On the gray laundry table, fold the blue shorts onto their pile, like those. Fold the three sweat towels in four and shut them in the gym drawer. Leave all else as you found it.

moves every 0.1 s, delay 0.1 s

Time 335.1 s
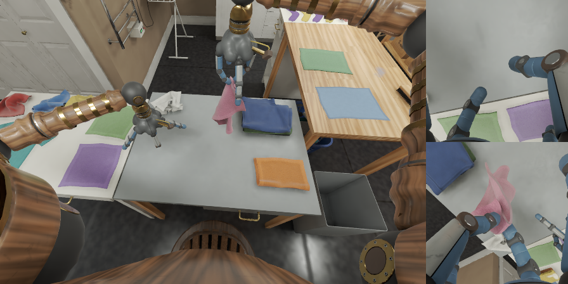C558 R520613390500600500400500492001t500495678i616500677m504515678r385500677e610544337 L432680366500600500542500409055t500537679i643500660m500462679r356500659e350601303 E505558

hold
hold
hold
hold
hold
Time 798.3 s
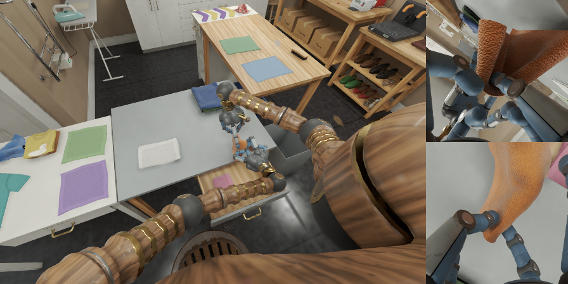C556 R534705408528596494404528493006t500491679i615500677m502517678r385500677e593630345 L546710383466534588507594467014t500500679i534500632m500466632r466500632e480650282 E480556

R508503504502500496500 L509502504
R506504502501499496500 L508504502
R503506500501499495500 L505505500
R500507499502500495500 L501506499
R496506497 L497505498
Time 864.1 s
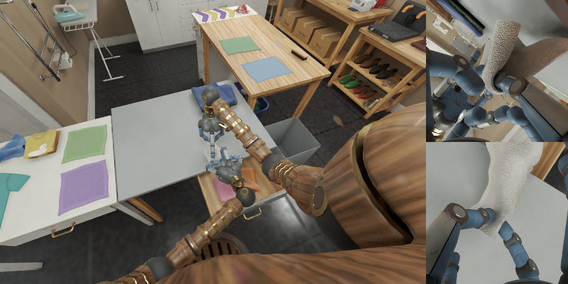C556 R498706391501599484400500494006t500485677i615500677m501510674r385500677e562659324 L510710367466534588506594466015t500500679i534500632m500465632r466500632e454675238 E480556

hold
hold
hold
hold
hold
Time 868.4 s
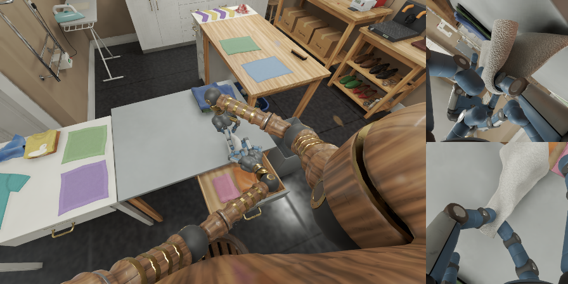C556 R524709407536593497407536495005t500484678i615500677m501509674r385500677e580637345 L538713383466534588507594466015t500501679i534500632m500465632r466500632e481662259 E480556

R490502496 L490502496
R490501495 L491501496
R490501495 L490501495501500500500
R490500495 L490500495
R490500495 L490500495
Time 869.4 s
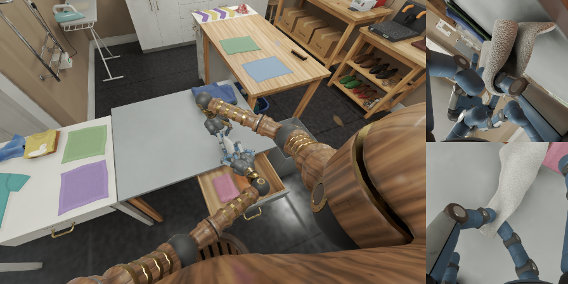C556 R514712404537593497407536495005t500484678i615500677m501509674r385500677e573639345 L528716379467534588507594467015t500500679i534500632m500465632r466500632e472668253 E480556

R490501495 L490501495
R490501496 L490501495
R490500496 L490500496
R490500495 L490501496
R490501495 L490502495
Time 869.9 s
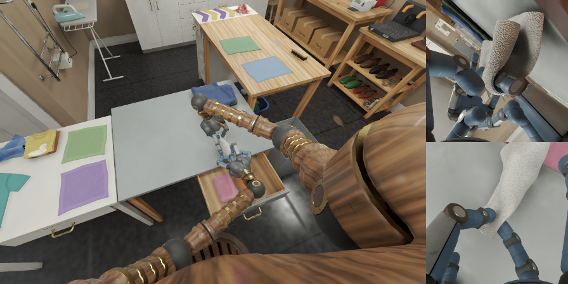C556 R509713402537593497407536495005t500484678i615500677m501509674r385500677e569639346 L523717377467534588507594467015t500501679i534500632m500465632r466500632e467670250 E480556

R490501495 L490502495
R491501496 L490501496
R494501497 L494500497
hold
hold
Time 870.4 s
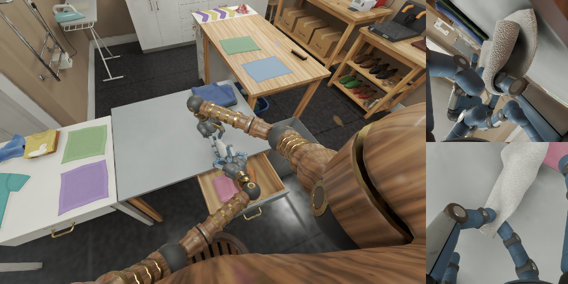C556 R505714400537593497407537495005t500484678i615500677m501509674r385500677e567640346 L519718376467534588507594467015t500501679i534500632m500465632r466500632e465672248 E480556

hold
hold
hold
R496500497 L495500497
R492502495500499500500 L492502496499500500500
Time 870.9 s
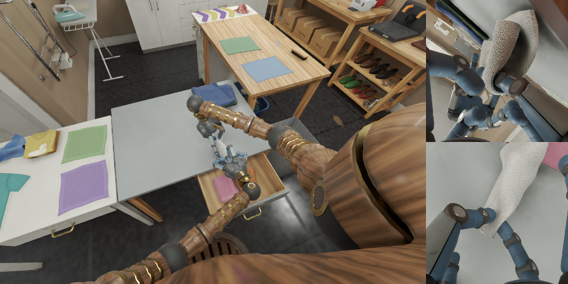C556 R505714400537593497407536495005t500484678i615500677m501509674r385500677e567640346 L519718376466534588507594467015t500501679i534500632m500465632r466500632e465671248 E480556

R490503494 L490503496
R490503495 L490503496
R491503496 L490504495
R491503496 L491503496
R491503495 L491503496
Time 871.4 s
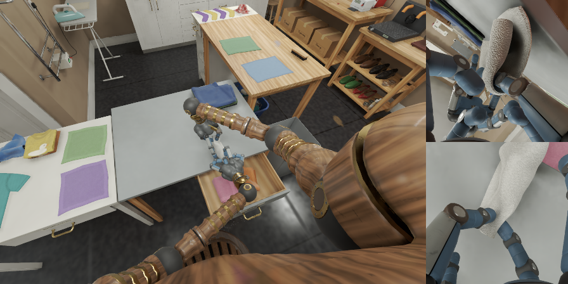C556 R500716398537593497407536494005t500484678i615500677m501509674r385500677e563641346 L514720374466535588507594466015t500500679i534500632m500465632r466500632e461673244 E480556

R491504495 L491504496
R491504496 L491504496
R491503496 L491504496
R491503495 L490504495
R491504495e492497502 L490504495
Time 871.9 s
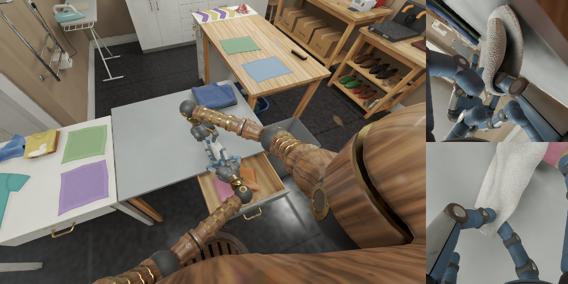C556 R496718397536593497407536494005t500484678i615500677m501509674r385500677e559641346 L509723372466535588507594466015t500500679i534500632m500465632r466500632e457674241 E480556

R491504496 L491504496
R491504496 L492504496
R491505495 L492505496
R492505496 L491505496
R492504496 L491505496
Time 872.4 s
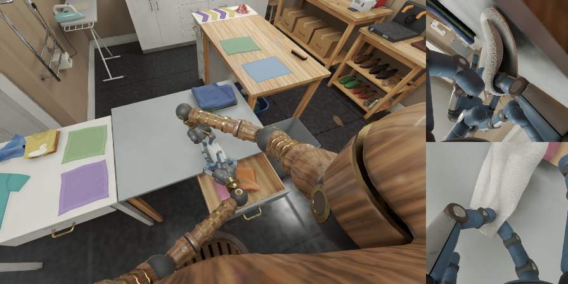C556 R491722395537593497407536494005t500484678i615500677m501509674r385500677e555641346 L505726371466535588507594466015t500500679i534500632m500465632r466500632e455675239 E480556

R491504496 L491504496
R492505496 L491504496
R492505496 L491505496
R491504495 L491505496
R491504495 L492505496
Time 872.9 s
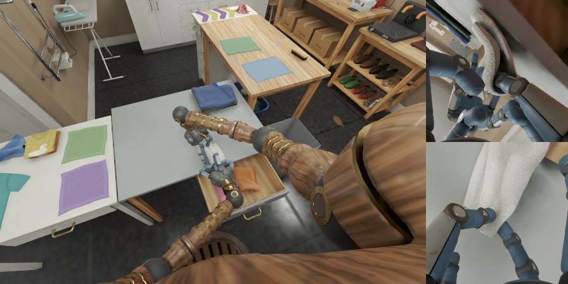C556 R487725394537593497407536494005t500484678i615500677m501509674r385500677e551642345 L500729369466535588507594466015t500500679i534500632m500465632r466500632e452676237 E480556

R491504496 L492504496
R491504496 L491504496
R492504496 L491505496
R492504496 L491505495
R491504496 L491504496
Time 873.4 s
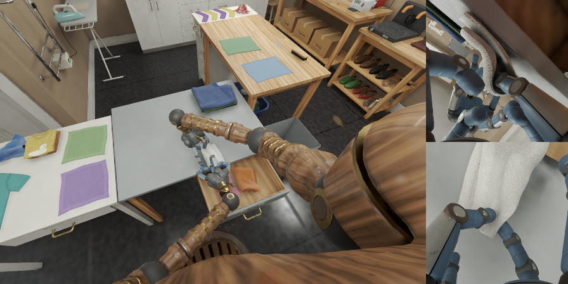C556 R482728392537593497407536494005t500484678i615500677m501509674r385500677e546642345 L496732367466535588507594466015t500500679i534500632m500465632r466500632e449676234 E480556

R491504495 L491504496
R491504495 L491504496
R491504496 L491504496
R491503496 L491504496
R492503496 L492504496
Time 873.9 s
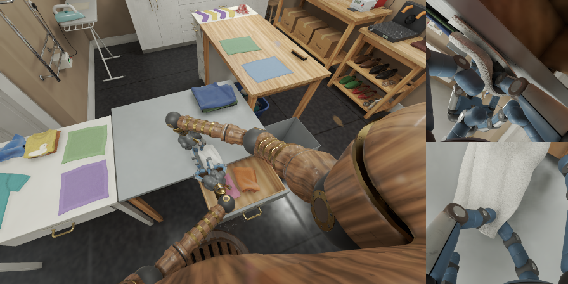C556 R478730390537593497407536494005t500484678i615500677m501509674r385500677e542642344 L491734366466535588507594466015t500500679i534500632m500465632r466500632e447677232 E480556

R495502497 L495502497
hold
hold
hold
R501499499500501501500
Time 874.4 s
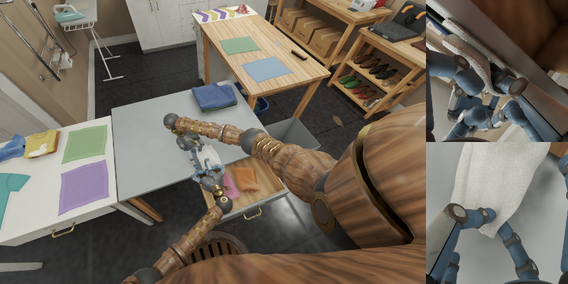C556 R476732390537593497407536494005t500484678i615500677m501509674r385500677e540642344 L489736365466534588507594466015t500500679i534500632m500465632r466500632e446677231 E480556

R503499499500503501500
R504499499499504501500
R504499500499504502500
R505500500500504502500
R505500500500504501500
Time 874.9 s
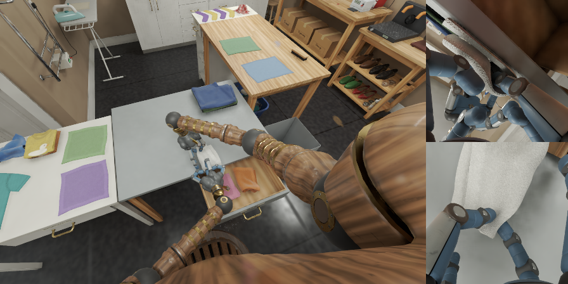C556 R477732390534594495406534498005t500484678i615500677m501509674r385500677e542643344 L489736365466534588507594466015t500500679i534500632m500465632r466500632e446677231 E480556

R505499500500505501500
R506499500500506502500
R507499500499505502500
R506499500499505502500
R505500500500505502500
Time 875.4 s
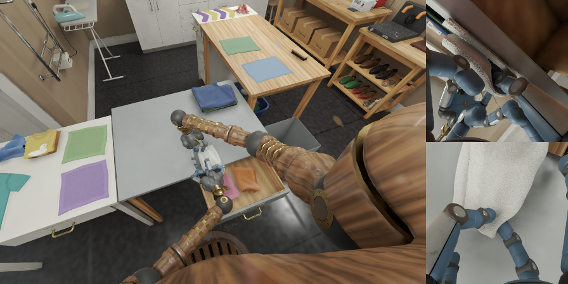C556 R481732390530595491405531508005t500484678i615500677m502509674r385500677e547645342 L489736365466534588507594466015t500500679i534500632m500465632r466500632e446677231 E480556

R505500500500505502500e506500501
R505499500500505502500
R505499500500504501500
R504500499499503501500
R503500499499503501500
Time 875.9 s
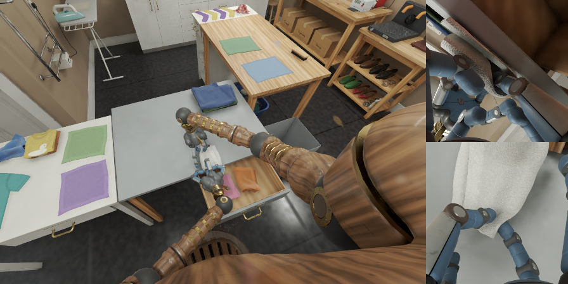C556 R483732391526596488405528515005t500485677i615500677m502509674r385500677e550646342 L489736365466534588507594466015t500500679i534500632m500465632r466500632e446677231 E480556

hold
hold
hold
L500499497
L501499495
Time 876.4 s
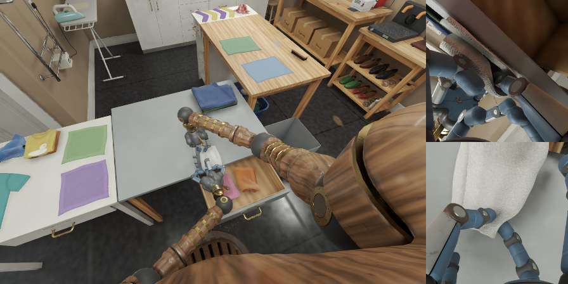C556 R484732391525596487405527518005t500485677i615500677m502509674r385500677e551646341 L489736365466534588507594466015t500500679i534500632m500465632r466500632e446677231 E480556

L502499492
L503499491
L503500489
L503500487
L504500485
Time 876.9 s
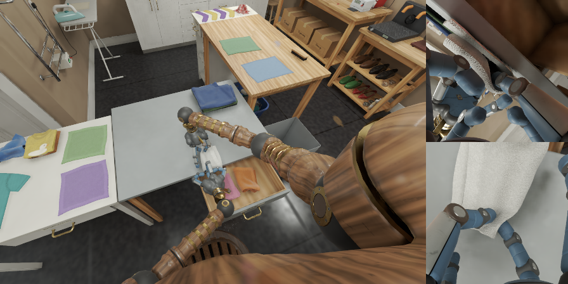C556 R484732391525596487405527518005t500485677i615500677m502509674r385500677e551646341 L491736360467535588507594466015t500500679i534500632m500465632r466500632e445677228 E480556

L505500484
L506500482
L507499481
L507499481
Ri501500499 L508498482
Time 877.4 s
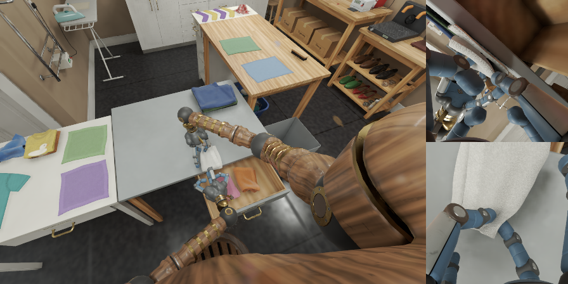C556 R484732391525596487405527518005t500485677i615500677m502509674r385500677e551646341 L495736351467535588507594466015t500500679i534500632m500465632r466500632e443677225 E480556

R498499499t500505495i509500496m498495496r492500497 L509498483
R496498500t500493499i517500491m498511502r483500491 L510497484
R496498500501500501500t500485501i522500487m498521504r478500487 L511497485
R497499499502501502500t500484502i519500488m498522505r480500487 L512497488
R497500499503501503500t500490502i515500488r486500489 L514496491
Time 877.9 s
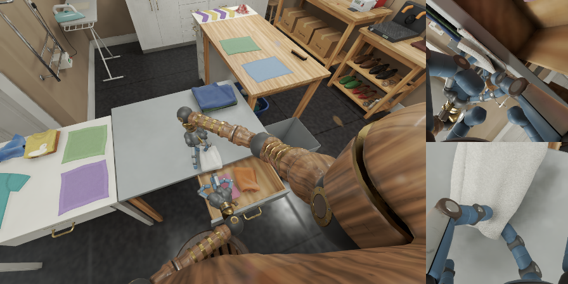C556 R482732391523596488405525519035t500471678i637500665m500526677r362500665e551646341 L500735343467534588507594466015t500500679i534500632m500465632r466500632e443677224 E480556

R496499500502501503500m500506501r492500493 L516496493
R495499500502501503500i505500496r497500497 L517496497
R494500500502500503500t500501500r495500496 L516496499
R494501499502500502500t500501500 L515498500
R493501500502501502500 L512498501
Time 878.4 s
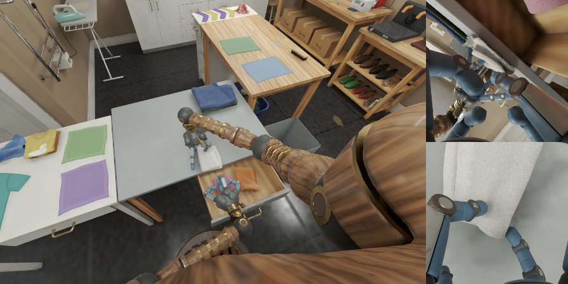C556 R480732392518598491404520520044t500468679i644500660m500532679r356500660e552647340 L508733341466534588507594466015t500500679i534500632m500465632r466500632e447677227 E480556

R492501500502501503500 L507498500
R492501500502500503500 L502499499
R493501499502500502500
R493500499503501502500
R493500499503501503500
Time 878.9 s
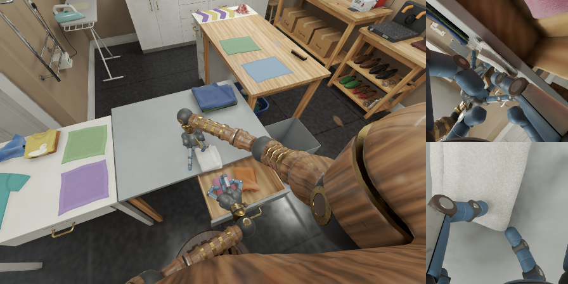C556 R475733393514599495404514522044t500468679i645500659m500532679r354500657e551649339 L511733342466534588507594466015t500500679i534500632m500465632r466500632e449677230 E480556

R493500498502501503500
R493500498
R493499498
R493498497
R493498497
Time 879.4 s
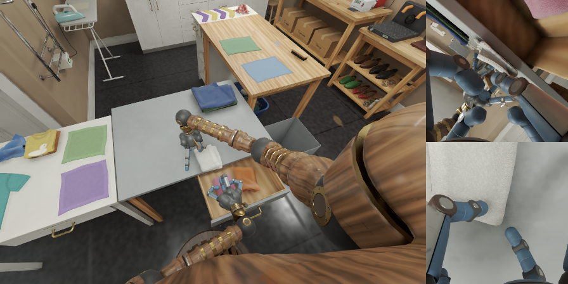C556 R472733392511599496403511523044t500468679i645500659m500532679r354500657e551649338 L511733342466534588507594466015t500500679i534500632m500465632r466500632e449677230 E480556

R494497497
R495495497
R495491497
R496487497
R499484497
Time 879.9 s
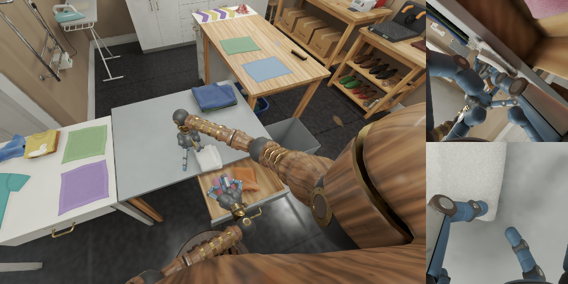C556 R469731391511599496403511523044t500468679i645500659m500532679r354500657e549649338 L511733342466534588507594466015t500500679i534500632m500465632r466500632e449677230 E480556

R501483497
R501489497e503496504
hold
hold
hold
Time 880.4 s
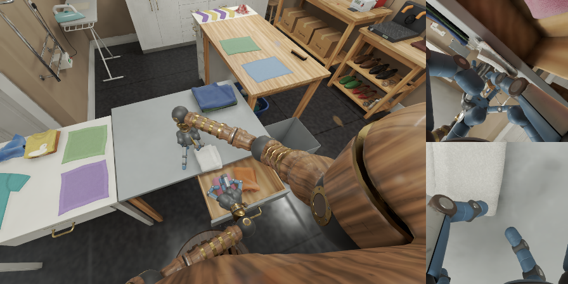C556 R469726391511599497403511523044t500468679i645500659m500532679r354500657e551648339 L511733342466534588507594466015t500500679i534500632m500465632r466500632e449677230 E480556

hold
Lt500516506i508500516m500496513r492500516
Lt500552513i540500540m500476537r460500540
Lt500579508i583500537m500445545r417500537
Lt500585494i595500510m500432530r405500510
Li571500486r429500486
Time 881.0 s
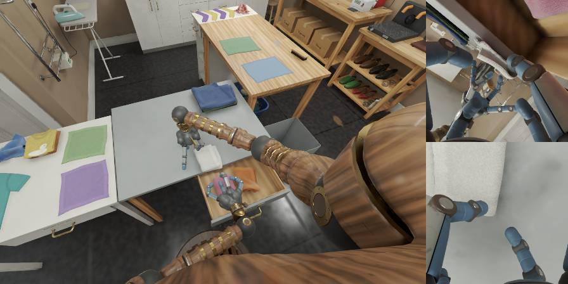C556 R469726390511599496403511523044t500468679i645500659m500532679r354500657e551648339 L511733342466534588507594466089t500550691i573500673m500441670r427500673e449677230 E480556

Lt500530490i534500483m500476499r466500483
Li512500491r488500491
Li504500496r496500496
R500498499t500496500m500503500 Lt500495499m500502499
R502497498501503500500t500492500m500508500 Lt500487500m500508500
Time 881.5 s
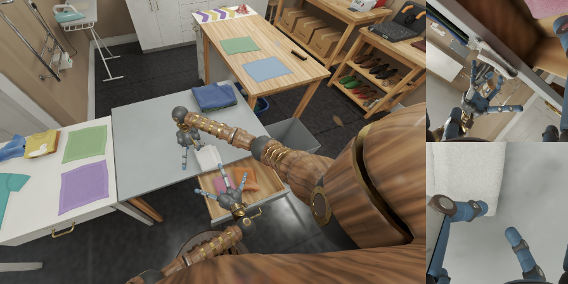C556 R469726390511599496403511523044t500468679i645500659m500532679r354500657e551648339 L511733342466534588507594466195t500609679i645500658m500391679r357500660e449677230 E480556

R505496498501506501500 Lt500487500m500512500
R507496497501507501500 Lt500491500m500512500
R508496497501508500500 Lt500495500m500511500
R509496497501510500500 Lt500496500m500511500
R510496497501511501500 Lt500496500m500511500
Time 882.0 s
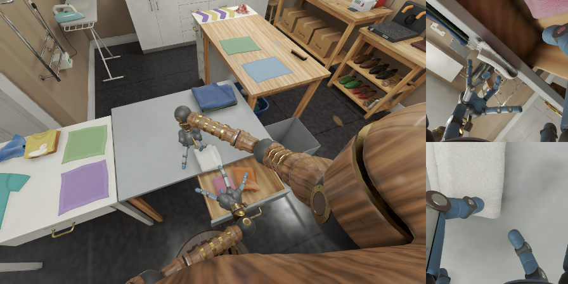C556 R472724390509600497406510534060t500461679i645500659m500540679r354500657e554650337 L511733342466534588507594466167t500593679i646500657m500407679r359500662e449677230 E480556

R510497497501511501500 Lt500494500m500511500
R511498496501511501500 Lt500492500m500511500
R512497496501512501500 Lt500492500m500511500
R513498496501512501500 Lt500492500m500511500
R513499496501513500500 Lt500493500m500512500
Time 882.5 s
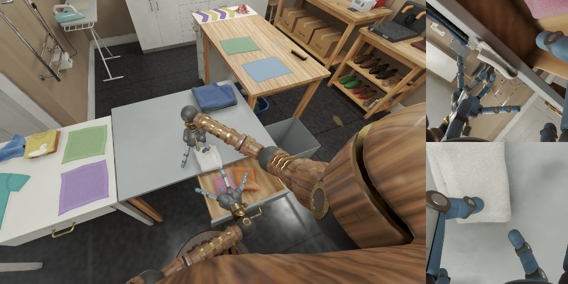C556 R479723388506600497417507556060t500460679i645500659m500540679r354500657e560656329 L511733342466534588507594466137t500582679i646500657m500425679r359500662e449677230 E480556

R513500495501513500500 Lt500492500m500512500
R513501495501513501500e508508488 Lt500492500m500512500
R513502495501514501500 Lt500492500m500512500
R514503496501514501500 Lt500490500m500512500
R513504495501514501500 Lt500488500m500513500
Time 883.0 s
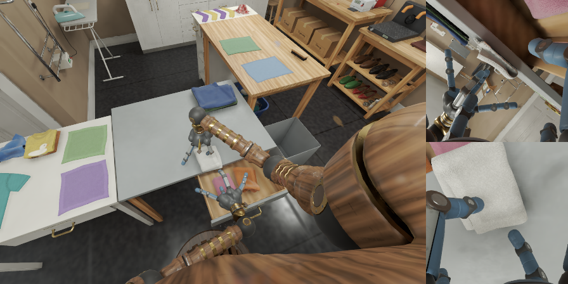C556 R486723387504600498432504573060t500460679i645500659m500540679r354500657e563660322 L511733342466535588507594466110t500571679i646500657m500441679r359500662e449677230 E480556

R513504495502514501500 Lt500488500m500506500
R512505495502513500500 Lt500487500m500506500
R510507496501513500500 Lt500487500
R508509496501513501500 Lt500496499m500506499
R505510497501510501500 L500501500t500487496i497500503m500521493r498500498
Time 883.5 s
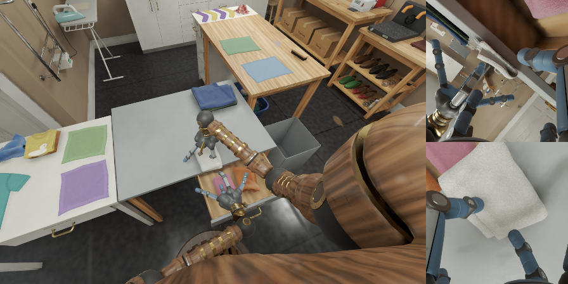C556 R493727385501600499456501590060t500460679i645500659m500540679r354500657e564667310 L511733342466534588507594466075t500549679i646500657m500454679r359500662e449677230 E480556

R503510497501507500500 L501501501t500496500i501500500m499500500r495500495
R501510498 L502501501501501500500t500490498i497500503m500509497r496500497
R501510498 L502502501t500502502i501500499m500490503r495500496
R500509499500500500500e502499501 L501503501r495500496
R500508499 L501502501501500499500r497500497
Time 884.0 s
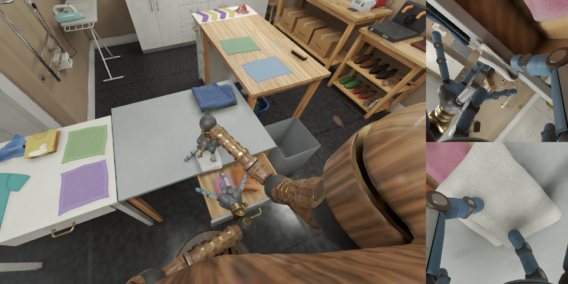C556 R495733384500600500464500593060t500460679i645500659m500540679r354500657e564668307 L512734343467534588507594467061t500542678i644500659m500461677r357500660e450677231 E480556

R500507499 L501503501
R500507498 L502503501
L502502502
L502503502501500499500
R502503498i501500499 L502503503
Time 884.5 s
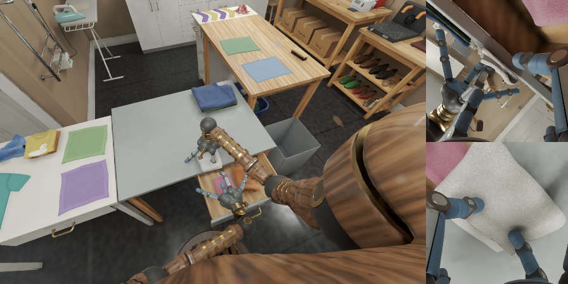C556 R495736385500600500464500593059t500461678i645500659m500540678r354500657e564668307 L513736344467533588507594467069t500545679i646500657m500456679r354500658e452676233 E480556

R504503497t500503499i499500500m500495499r502500502 L503503503
R505502497t500506498i496500503m499490497r506500505 L502503503
R506502496t500507498i493500506m499488496r508500506 L502503502501500499500
R507502496i493500505m499492497r508500506 L502503503
R508501496500501500500t500501500i494500504m499498500r508500506 L502502503
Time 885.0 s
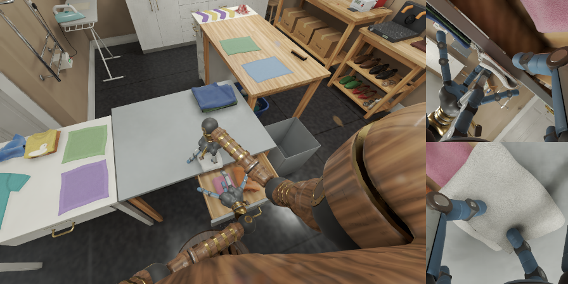C556 R497736384500600500464500593046t500467676i637500665m501533676r359500662e564669304 L514738346467532589509595469069t500545679i646500657m500456679r354500658e454676235 E480556

R508501496t500498502i496500502m499502502r508500506 L501502503501500500500
R508501495t500496502i496500502m499504502r508500505 L501503502
R508501495500500499500m499504502 L501502502
R508501495t500497502i500499500m499503502r501500500 L501502502500500499500
R508501496t500497502i504500497r496500497 L501502503
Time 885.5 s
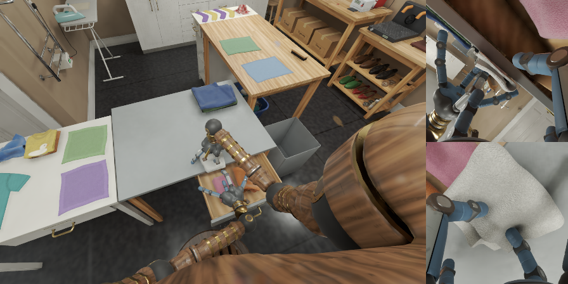C556 R501736382500600500465500594045t500469676i629500670m501533676r371500670e565671300 L515739348468531589509595470069t500545679i646500657m500456679r354500658e456675237 E480556

R507501496t500497502i506500496m499502502r493500496 L501501503501500499500
R506502496500501499500i507500495r492500495 L500501502
R505502496i506500496r494500496 L500501501
R504502497i505500496r496500497
Ri504500497r496500497
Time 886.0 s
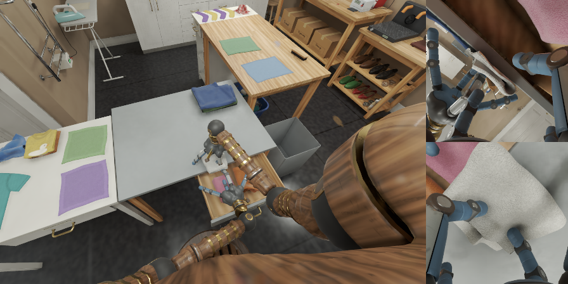C556 R504736381500600500466500594048t500468677i637500665m502535678r363500665e564672296 L516741350468531590510595471069t500545679i646500657m500456679r354500658e458675238 E480556

Ri503500498
Ri503500498r497500498
R500501499
R500498499r499500499
R501494499r498500498
R500488500i501500499e505497508
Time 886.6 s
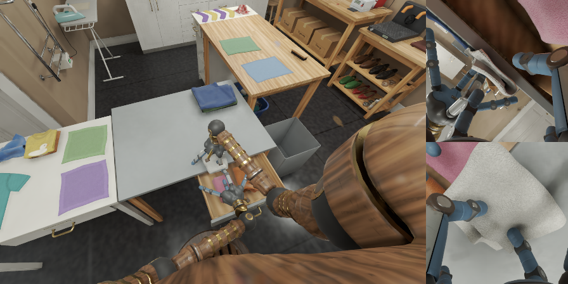C556 R504735381500600500466500594049t500467678i642500661m502535678r359500662e564672296 L516741350468531590510595471069t500545679i646500657m500456679r354500658e458675238 E480556

R499483503500500500500
R501484506
R503488507t500495500i503500497m500504500r495500496
R505490509i503500497 L498500502
R506490510r495500496 L496500505
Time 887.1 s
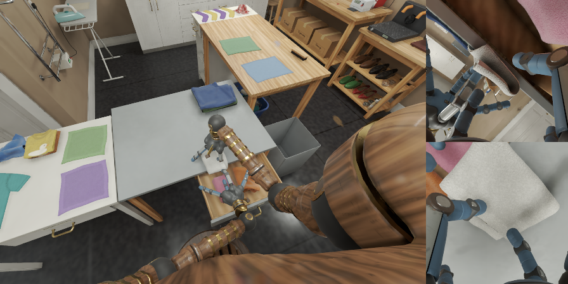C556 R505729383500600500466500594052t500464678i643500660m500536679r358500662e567671300 L516741350468531590510595471069t500545679i646500657m500456679r354500658e458675238 E480556

R508489511r498500498 L495499507
R509489511 L494499509
R511489511r499500499 L494499510
R514489511r497500497 L494500510
R518491509 L494500511
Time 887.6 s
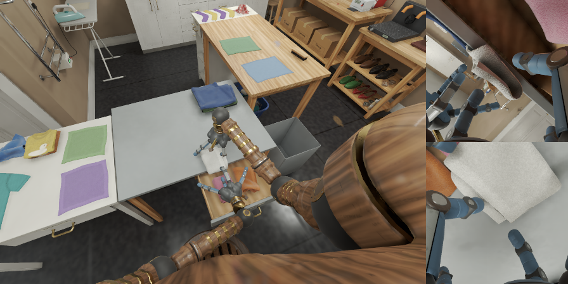C556 R510723390500600500466500594059t500461678i646500657m500540679r356500660e570668306 L513741355468531589510595471069t500545679i646500657m500456679r354500658e458675239 E480556

R521493507 L494500511t500497500m500503500
R522494507e512497503 L494499510t500494500m500505500
R523495507 L495499509
R524495506 L496499508t500494500m500505500
R524495505 L496500507t500494500m500505500
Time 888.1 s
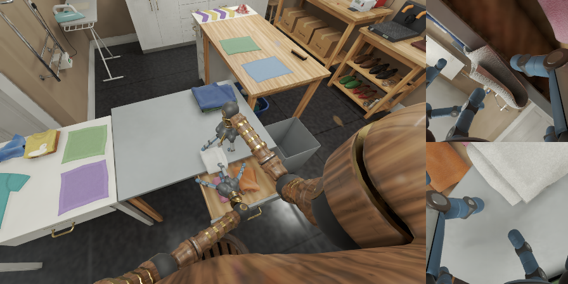C556 R523720395500600500466500594059t500461678i646500657m500540679r356500660e576666306 L510741361468531589510595471059t500539679i646500657m500460679r354500658e458674242 E480556

R525496505 Lt500494500m500505500
R526497505 L499499500t500494500m500505500
R526497505 Lt500494500m500505500
R526497504e512495501 Lt500494500m500505500
R526497504 Lt500494500m500505500
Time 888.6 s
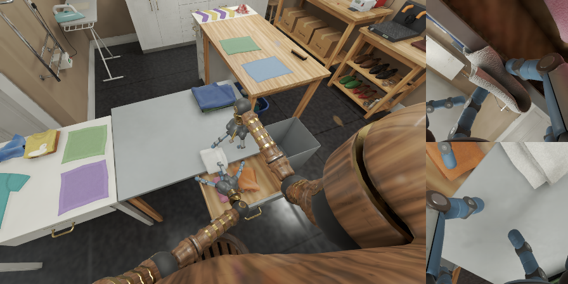C556 R536718398500600500466500594059t500461678i646500657m500540679r356500660e579666305 L510741363468531590510595471044t500530679i646500657m500467679r354500658e458674242 E480556

R526497504 Lt500494500m500505500
R524498503 Lt500494500m500505500
R524499502 Lt500494500m500505500
R524499500 Lt500494500m500505500
R524499497 Lt500494500m500506500
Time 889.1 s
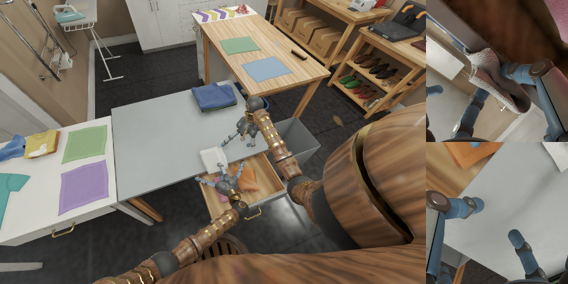C556 R551718400500600500466500594059t500461678i646500657m500540679r356500660e585665303 L509741363468531590510595471026t500520679i646500657m500474679r354500658e458674242 E480556

R522499495 Lt500494500m500506500
R520499494 Lt500494499m500506499
R519498494e508499495 Lt500493499m500507499
R518498494 Lt500493499m500507499
R517499493 Lt500493499m500507499
